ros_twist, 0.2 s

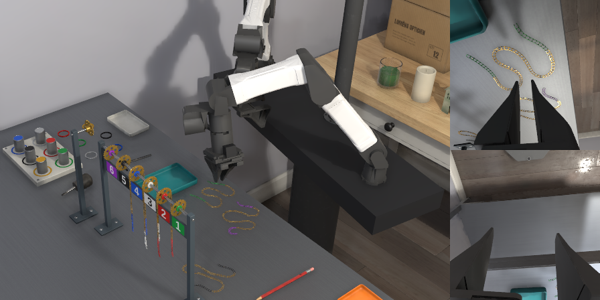R 270 7 953, 4 1 -100, 0 100 1, 75. L 469 146 900, 3 29 -96, -100 5 -2, 15. Camera 1196 1385 1982, -42 -71 -57, -87 50 3

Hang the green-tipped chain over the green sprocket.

right_twist: {linear: {x: 0.000, y: 0.000, z: 0.000}, angular: {x: 0.00, y: 0.00, z: 0.00}}
right_gripper: {position: 0.075}
left_twist: {linear: {x: -0.019, y: 0.007, z: -0.022}, angular: {x: 0.07, y: 0.09, z: 0.19}}
left_gripper: {position: 0.015}
